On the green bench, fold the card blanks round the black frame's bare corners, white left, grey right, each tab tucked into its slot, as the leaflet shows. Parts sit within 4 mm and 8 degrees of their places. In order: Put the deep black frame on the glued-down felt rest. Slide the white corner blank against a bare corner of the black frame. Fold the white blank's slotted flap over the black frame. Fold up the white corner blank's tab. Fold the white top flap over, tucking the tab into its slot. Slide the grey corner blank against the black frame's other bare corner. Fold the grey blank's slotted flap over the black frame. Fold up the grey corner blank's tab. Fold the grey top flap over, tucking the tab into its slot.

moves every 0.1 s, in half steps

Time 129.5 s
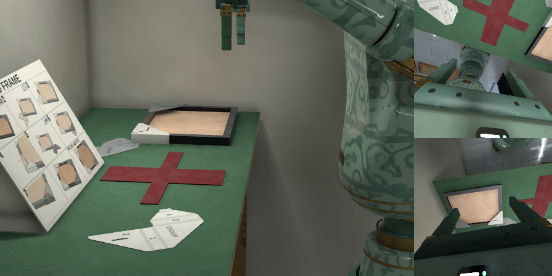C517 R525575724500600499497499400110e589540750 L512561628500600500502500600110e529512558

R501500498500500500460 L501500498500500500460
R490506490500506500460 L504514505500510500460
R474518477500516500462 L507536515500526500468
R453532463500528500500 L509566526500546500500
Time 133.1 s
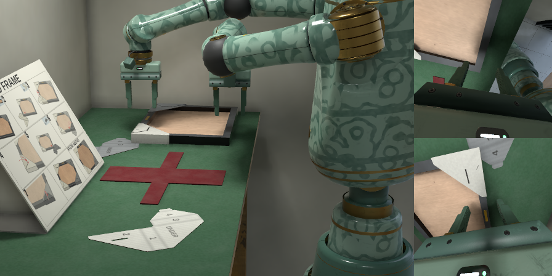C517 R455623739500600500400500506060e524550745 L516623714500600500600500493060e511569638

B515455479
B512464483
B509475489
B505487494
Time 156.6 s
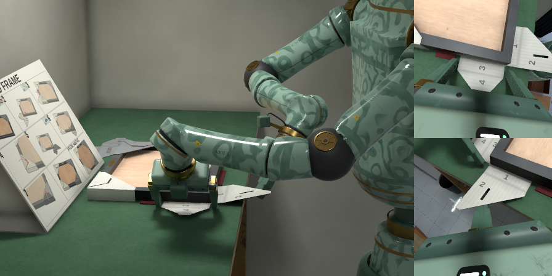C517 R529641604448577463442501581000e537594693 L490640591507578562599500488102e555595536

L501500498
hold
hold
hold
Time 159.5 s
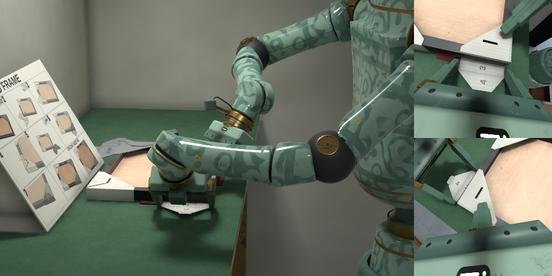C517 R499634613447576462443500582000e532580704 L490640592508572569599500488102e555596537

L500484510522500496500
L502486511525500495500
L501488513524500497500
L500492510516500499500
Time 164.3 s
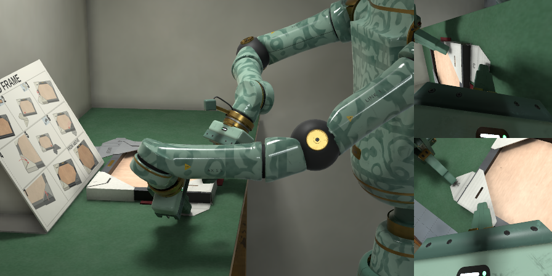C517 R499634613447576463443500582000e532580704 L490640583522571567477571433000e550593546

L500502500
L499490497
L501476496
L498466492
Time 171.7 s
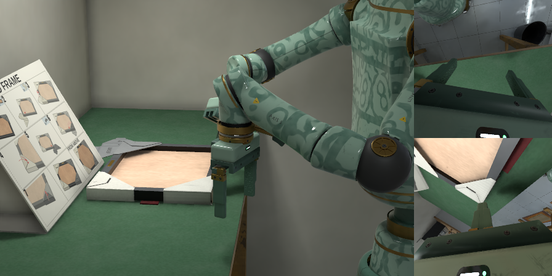C517 R506624613470582452577551538000e538589709 L515625552500600500451500413110e572590512

R519496501470572441500
R520496499473572440500
R519498501477572438500 L502498501
R519500501478572436500
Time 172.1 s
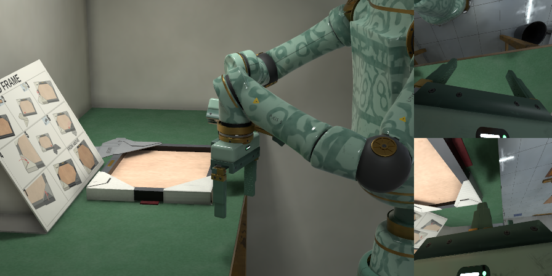C517 R511623613481583448596505473000e540592710 L515625552500600500451500413110e572590512

R519498501481572436500
R520498499484570435500
R519498501487570435500
R519498501489572434500
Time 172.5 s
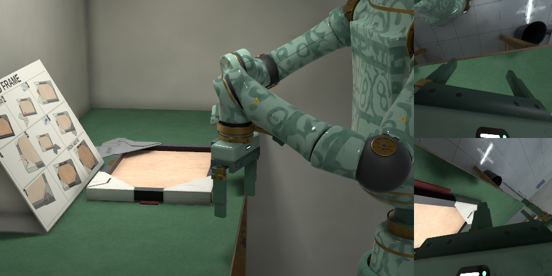C517 R515623613493583444558458430000e541593710 L515625552500600500451500413110e572590512

R519498501492572434500
R519500501493570432500
R519498501496570432500
R519498501501570432500
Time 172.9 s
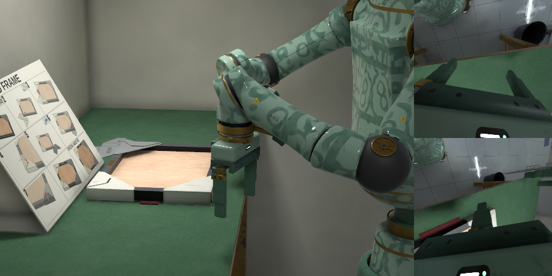C517 R519623613503581442487443419000e541592712 L515625552500600500451500413110e572590512

R520498499503570432500
R522498500504568430500
R519498501507568430500
R518498503511564432500
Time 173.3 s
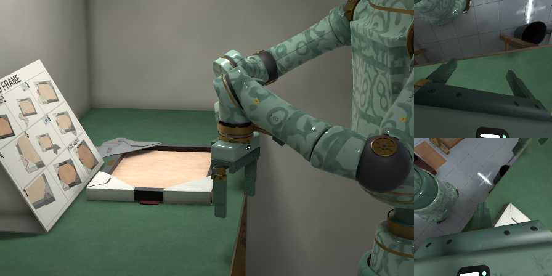C517 R523622613514579440424470443000e540590713 L515625552500600500451500413110e572590512

R516498501509552445500
R512498501507538461500
R507498500505520479500
hold
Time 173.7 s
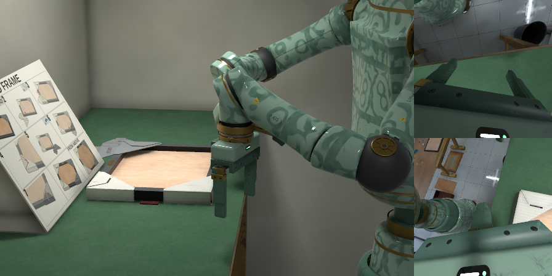C517 R526622614520577439405500468000e540589714 L515625552500600500451500413110e572590512

hold
hold
B501500495
B503500487
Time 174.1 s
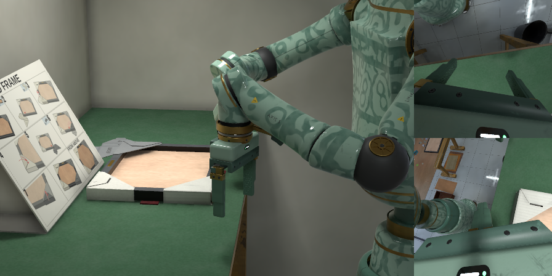C517 R526622614520577439405500469000e540588714 L515625552500600500451500413110e571590512

B505499478
B507499469
B508499461
B510498453
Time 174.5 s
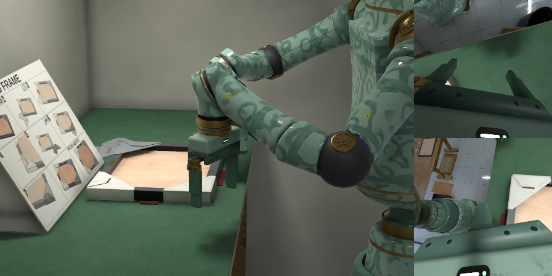C517 R521622625513577438402500479000e546589721 L504625565500600500441500419110e558590517

B512498445
B514498439
B515498433
B515498429
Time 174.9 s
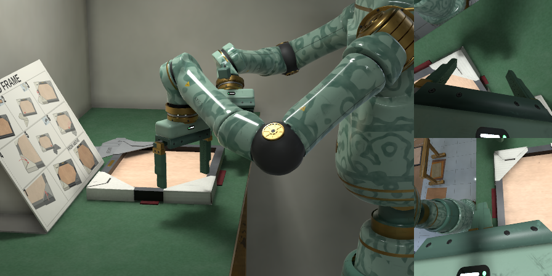C517 R517622643503577436400500496000e559589735 L489625587500600500429500430110e532590532

B516497425
B517497422
B518497421
B518497421
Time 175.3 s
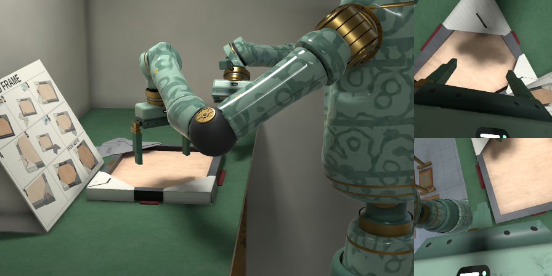C517 R517622672486577438403500523000e579589748 L475625625500600500412500452110e505590558

B517497421
B517497423
B516497426
L500500500 B515497430
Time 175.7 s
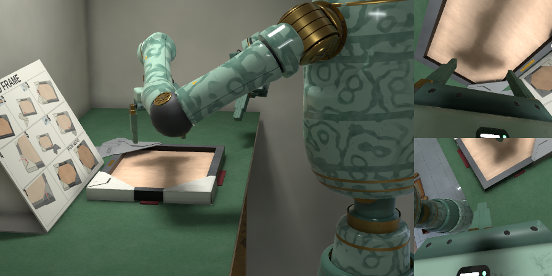C517 R523622697472577443411500545000e601589757 L471625661500600500404500473110e485590589

B515498435
B513498441
B511498447
B510499455
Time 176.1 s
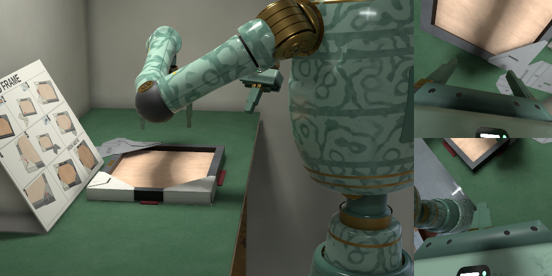C517 R531622714462577449420500560000e620589759 L474625688500600500400500491110e474590616

B509499463
B506499471
B504500480
B503500490
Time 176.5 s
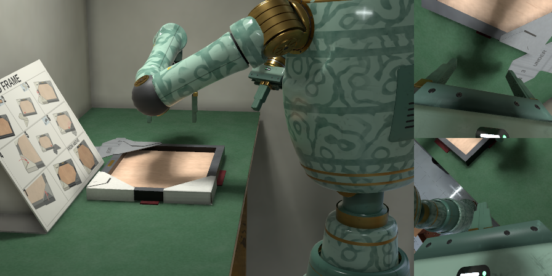C517 R536622721458577452425500566000e629589759 L477625700500600500400500499110e471590630

hold
hold
hold
hold
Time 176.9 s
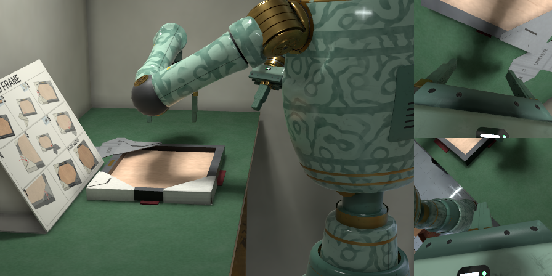C517 R536622721458577452425500566000e629589759 L477625700500600500400500499110e471590631

L477502501
L451506505
L424510508
L401512509
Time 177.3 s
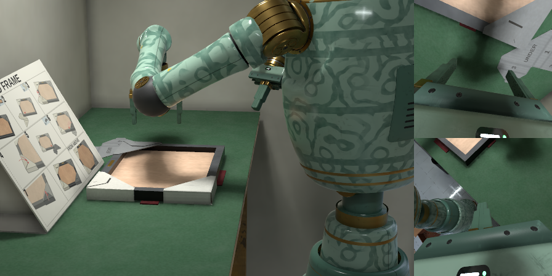C517 R536622721458577452425500566000e629589759 L464626701501600500400501499110e471591631

L393512511
L396512510501502503500
L417510508
L441506505
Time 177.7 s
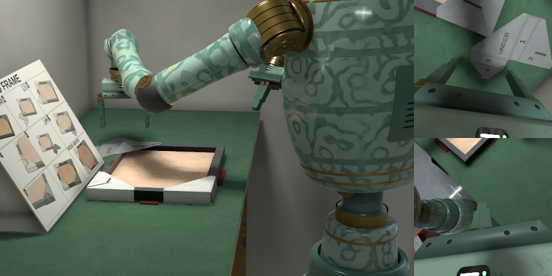C517 R536622721458577452425500566000e629589759 L443629703501600500400501500110e472591638

L469502503e506502516
L492500502
hold
hold
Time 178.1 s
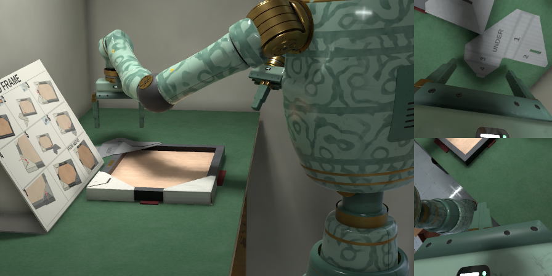C517 R536622721458577452425500566000e629588759 L441629703500600500400500500110e473591640

hold
hold
L500516500
L501536498
L503542499
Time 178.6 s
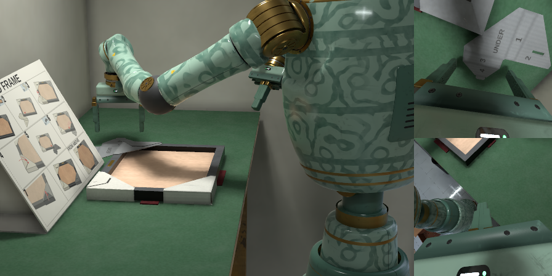C517 R536622721458577452425500566000e629589759 L441633703500600500400500500110e474593640

L502540501
L502532501
L501522498
L501514498
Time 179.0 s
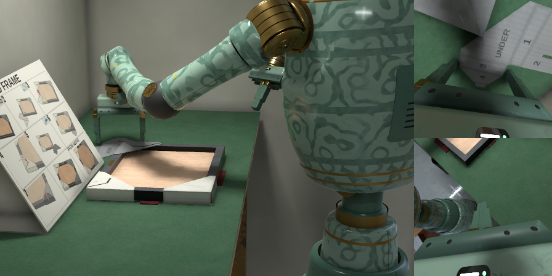C517 R536622721458577452425500566000e629589759 L441641703500600500400500500110e476595640

L501512498
hold
hold
hold
L500502500500500500486
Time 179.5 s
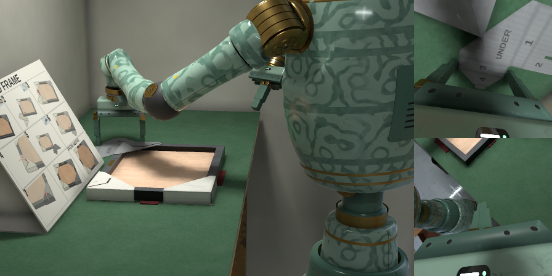C517 R536622721458577452425500566000e629589759 L441642703500600500400500500110e476596640

L500500500
hold
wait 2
L501500498500500500492
hold
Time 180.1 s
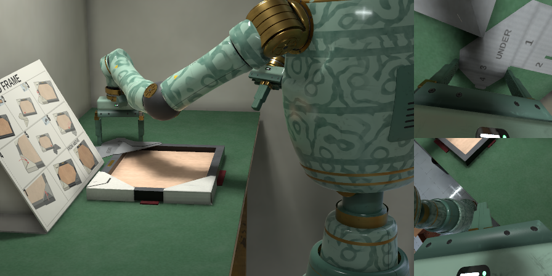C517 R536622721458577452425500566000e629589759 L441642703500600500400500500101e476596640

hold
L493500507
L487498515
L491490516
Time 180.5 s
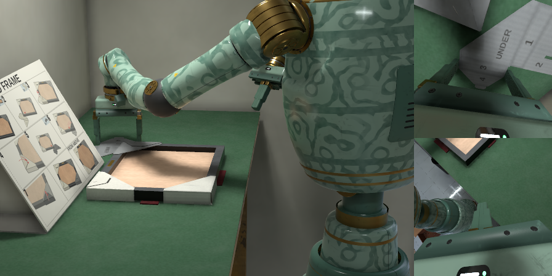C517 R536622721458577452425500566000e629588759 L439641705500600500400500500101e476594643

L498480511
L503468509
L506460512500496500500
L506462516498476499500
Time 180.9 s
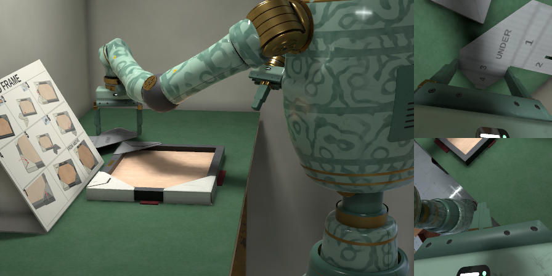C517 R536622721458577452425500566000e629588759 L440634708500600500400500496101e475592645

L507464522500452500500
L509466526500426500500
L511468527500406500500
L513474531500398500500
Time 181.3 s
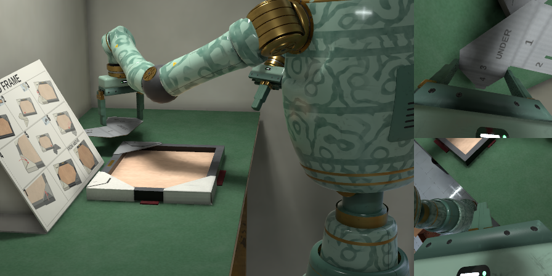C517 R536622721458577452425500566000e629588759 L442628713500600500415500447101e475588650

L512478535500396500500
L512480535500396500500e511484537
L515482535500396500500e514486536
L521484534499396502500
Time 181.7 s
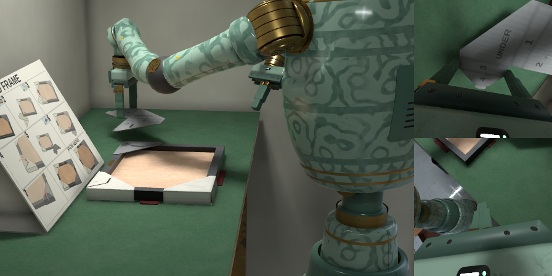C517 R536622721458577452425500566000e629588759 L445623722500600500489500401101e477584658

L524484531499396502500
L531488526500394500500
L535490519501394498500
L540492513500396500500
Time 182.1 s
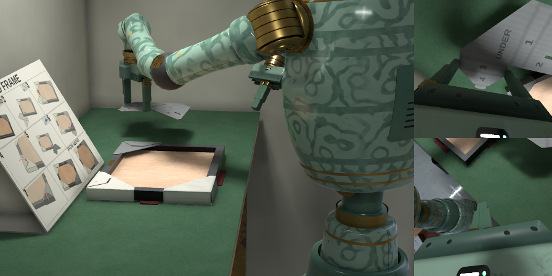C517 R536622721458577452425500566000e629588759 L452621727500600500565500424101e479583662

L541494507500396500500
L543498501501396498500
L542498495499396497500
L542498495499394497500
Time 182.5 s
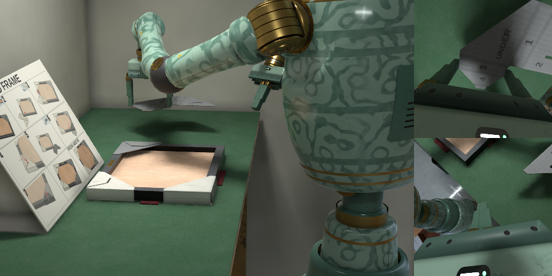C517 R536622721458577452425500566000e629588759 L461621728500600500600500494101e479584660

L544498496501394498500
L544498496501396498500
L543498494499400497500e491496492
L543500494499422497500
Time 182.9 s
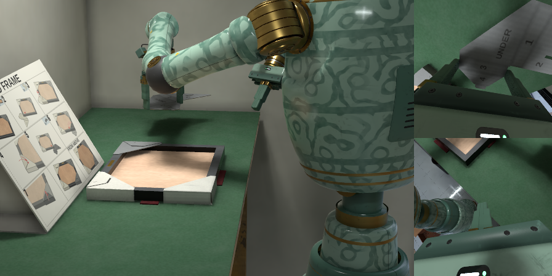C517 R536622721458577452425500566000e629588759 L471621727500600500576500565101e477584657

L544500496498448499500
L542498495500474500500
L541498494
L535500495
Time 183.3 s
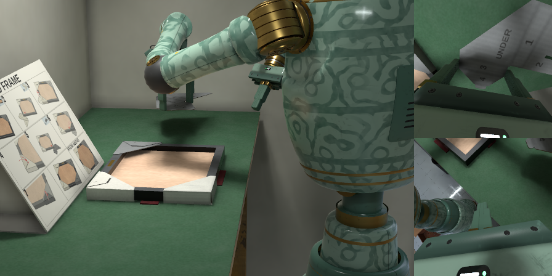C517 R536622721458577452425500566000e629588759 L480621726499600500564500577101e476583656

L524500497
L513498499
hold
hold
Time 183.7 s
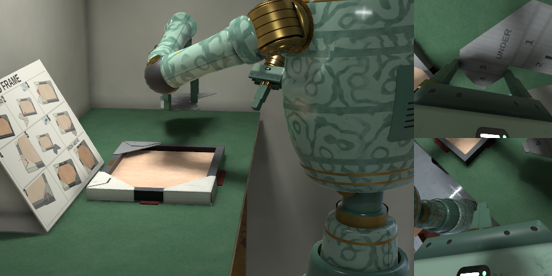C517 R536622721458577452425500566000e629588759 L482621726500600500564500577101e476583656

L501500498500498500500
hold
hold
hold
B498498507
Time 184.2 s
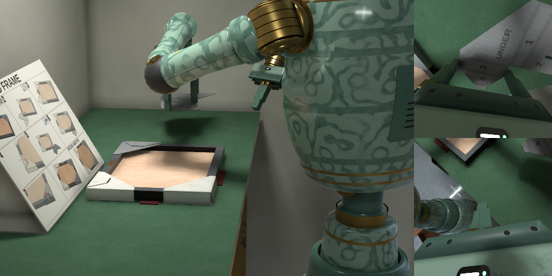C517 R536622721458577452425500566000e629588759 L482621726500600500564500577101e476583656

B494494519
B490489532
B487485545
B484482556
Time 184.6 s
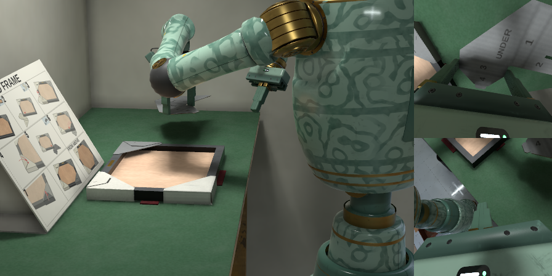C517 R535622715463577448419500558000e624588761 L481621714500600500556500583101e481583644

B481479563
B480477569
B479476572
B479476572
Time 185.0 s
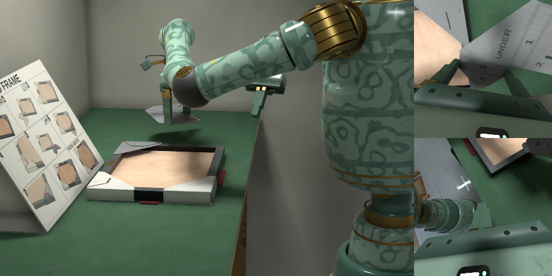C517 R534622699474577441409500540000e612588763 L482621688500600500538500593101e497583619

B480477569
B482479564
B484482556
B486485545
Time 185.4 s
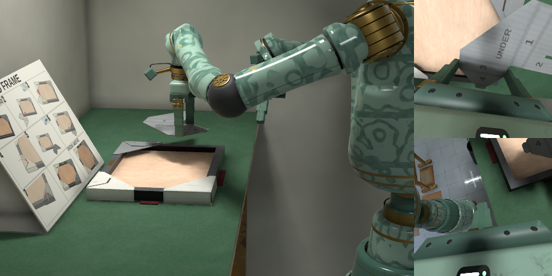C517 R537622685486577438402500522000e601588763 L488621664500600500519500598101e515583599

B490489533
B494494520
hold
hold
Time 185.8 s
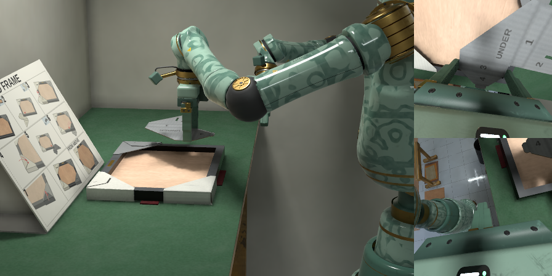C517 R538622681490577437401500515000e597588763 L491621656500600500512500599101e523583593

hold
hold
hold
hold
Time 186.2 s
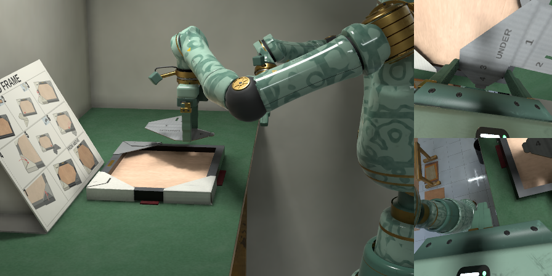C517 R538622681490577437401500515000e597588763 L491621656500600500512500599101e523583593

R491502523
R481506552
R469508580
R459512601
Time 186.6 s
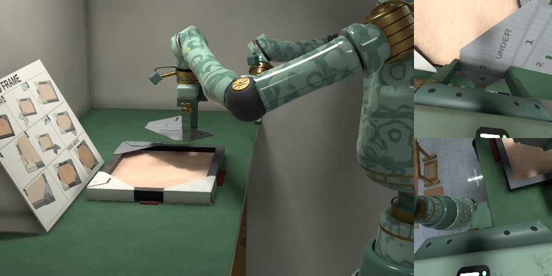C517 R534623691490577437401500515000e599587766 L491621656500600500512500599101e523583593

R455512610
R457512611
R457512611
R457514611 L503498502
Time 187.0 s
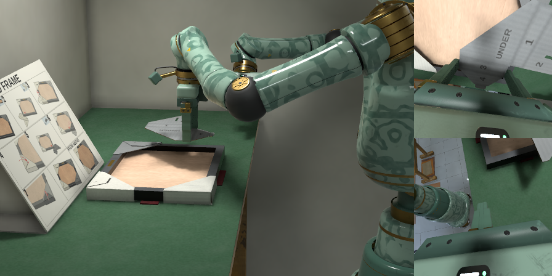C517 R524626716491577436401500515000e599584768 L491621656500600500512500599101e523583593

R455514610 L516498519
R456512606 L532500542
R467510587 L551500564
R477508562 L564498583e504500561
